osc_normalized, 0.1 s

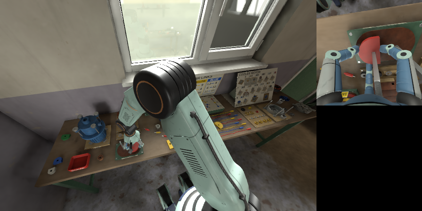R 386 182 759, 0 0 -100, 76 65 0, 51, tips 0 -34 146, 31 17 146, -27 16 146. Base. Head -26 46. Camera 51 175 1427, 63 -30 -72, -44 -90 0

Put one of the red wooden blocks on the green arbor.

[0.000, 0.000, 0.000, 0.000, 0.000, 0.000, 0.22, 0.000, -0.016, 0.000, 0.014, 0.007, 0.001, -0.014, 0.007, 0.001, 0.000, 0.000, 0.000, 0.000, 0.000]
